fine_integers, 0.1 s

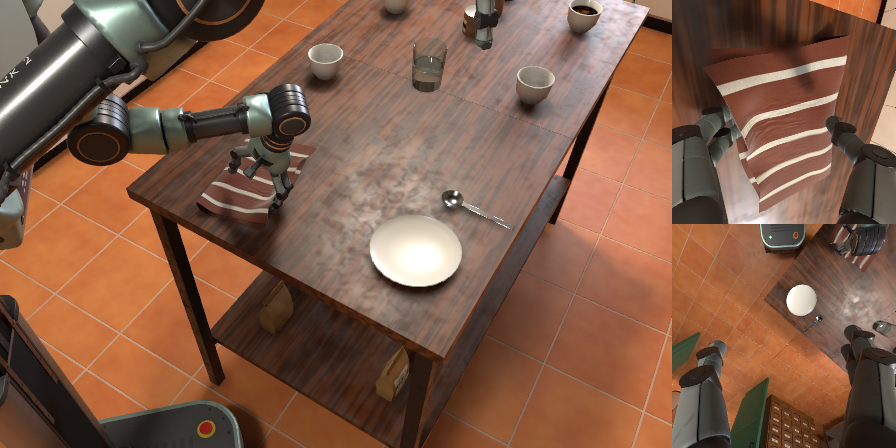R 620 -15 592, 0 0 -100, 0 100 0, 126, tips 0 -75 146, 12 74 147, -12 74 147. L 374 301 35, -33 20 -92, -65 66 38, 91, tips 0 56 145, 12 -55 146, -12 -50 146. Camera 357 -608 951, 13 64 -76, 98 -21 -1
62047,-1475,59178,-2,-31404,23,12610,0,-7488,14559,1151,7362,14675,-1152,7362,14675,37420,30144,3547,11186,-26462,-4691,9145,0,5628,14544,1151,-5476,14554,-1152,-4978,14570

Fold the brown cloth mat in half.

62214,-1472,59115,-3,-31388,42,12610,0,-7487,14560,1151,7360,14675,-1151,7360,14675,37359,30068,2904,11120,-26348,-4813,11032,0,5647,14525,1152,-6754,14386,-1152,-7423,14172
